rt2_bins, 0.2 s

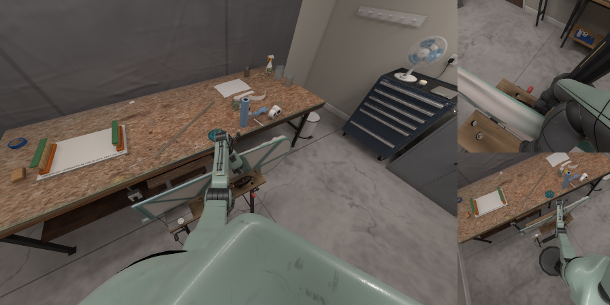R 339 -608 975, 28 -42 -86, -81 37 -45, 55, tips 20 25 149, 27 90 150, 5 109 150, -16 91 146. Base. Head -60 50. Camera 69 -66 1799, 32 -55 -77, -86 -51 0

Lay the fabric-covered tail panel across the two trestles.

0 122 131 128 131 132 125 158 128 132 128 128 123 128 128 128 128 128 122 128 128 128 128 128 128
